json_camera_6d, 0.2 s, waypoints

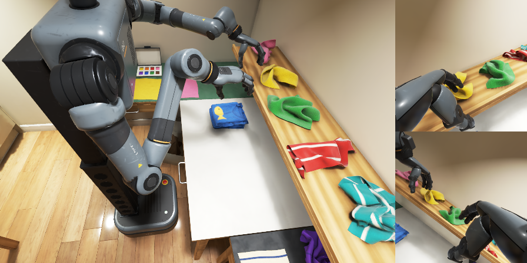R 125 -142 666, 30 47 83, 92 -36 -13, 70, tips 17 3 124, 28 90 125, 6 90 125, -16 90 121. L 242 -308 867, 15 86 49, -99 14 6, 70, tips 17 -3 124, 28 -90 125, 6 -90 125, -16 -90 121. Base. Camera 1721, 5 -64 -77
{"right": {"position": [0.125, -0.142, 0.666], "rotation": [-0.236, -0.808, 0.539, 0.924, -0.359, -0.134], "gripper": 0.070, "thumb": [0.017, 0.003, 0.124], "index": [0.028, 0.090, 0.125], "middle": [0.006, 0.090, 0.125], "ring": [-0.016, 0.090, 0.121]}, "left": {"position": [0.242, -0.308, 0.867], "rotation": [0.021, 0.489, -0.872, -0.988, 0.143, 0.056], "gripper": 0.070, "thumb": [0.017, -0.003, 0.124], "index": [0.028, -0.090, 0.125], "middle": [0.006, -0.090, 0.125], "ring": [-0.016, -0.090, 0.121]}, "base": [0.000, 0.000, 0.000]}

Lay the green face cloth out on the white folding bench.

{"right": {"position": [0.125, -0.142, 0.666], "rotation": [-0.240, -0.809, 0.537, 0.922, -0.362, -0.133], "gripper": 0.070, "thumb": [0.017, 0.003, 0.124], "index": [0.028, 0.091, 0.124], "middle": [0.006, 0.091, 0.124], "ring": [-0.017, 0.091, 0.121]}, "left": {"position": [0.265, -0.263, 0.820], "rotation": [-0.111, 0.572, -0.813, -0.992, -0.014, 0.126], "gripper": 0.071, "thumb": [0.017, -0.003, 0.124], "index": [0.028, -0.090, 0.125], "middle": [0.006, -0.090, 0.125], "ring": [-0.017, -0.090, 0.121]}, "base": [0.000, 0.000, 0.000]}
